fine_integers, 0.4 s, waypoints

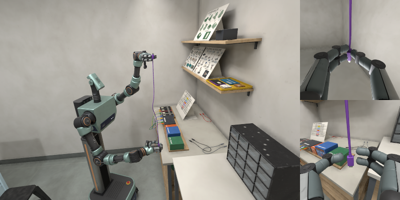R 637 -71 1031, 57 82 -4, 82 -57 0, 24, tips 0 -21 130, 12 20 131, -12 20 131. L 626 -81 1696, 72 -70 0, 70 72 0, 2, tips 0 9 145, 12 -10 147, -12 -11 147. Base. Camera 967 -1054 1800, -34 87 -35, 94 33 -8
63698,-7127,103106,-16711,-8783,-16102,2407,0,-2142,12978,1151,1971,13087,-1152,1979,13063,62645,-8052,169634,6081,14832,-6015,243,0,873,14536,1151,-1013,14685,-1152,-1147,14679,0,0,0

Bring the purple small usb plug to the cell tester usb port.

63547,-7350,103076,-16889,-8807,-16085,2416,0,-2147,12969,1152,1981,13080,-1152,1921,13058,62628,-8056,169648,6083,14834,-6013,0,0,-542,13832,1151,118,14184,-1151,62,14176,2,8,-2
